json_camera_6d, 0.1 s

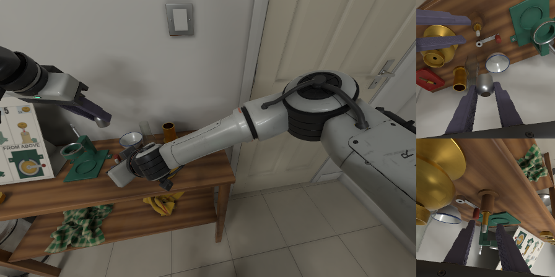R -284 85 502, -68 14 72, -56 53 -63, 40. L -318 -64 444, 7 26 96, -99 -8 9, 32. Camera 487, 0 -76 -65
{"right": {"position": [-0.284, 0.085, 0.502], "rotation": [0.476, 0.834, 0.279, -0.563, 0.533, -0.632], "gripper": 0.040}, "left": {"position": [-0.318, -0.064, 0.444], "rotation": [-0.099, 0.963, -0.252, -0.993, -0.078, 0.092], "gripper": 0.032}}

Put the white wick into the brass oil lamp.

{"right": {"position": [-0.284, 0.085, 0.504], "rotation": [0.477, 0.834, 0.279, -0.563, 0.533, -0.631], "gripper": 0.025}, "left": {"position": [-0.318, -0.064, 0.444], "rotation": [-0.098, 0.962, -0.254, -0.993, -0.077, 0.092], "gripper": 0.020}}
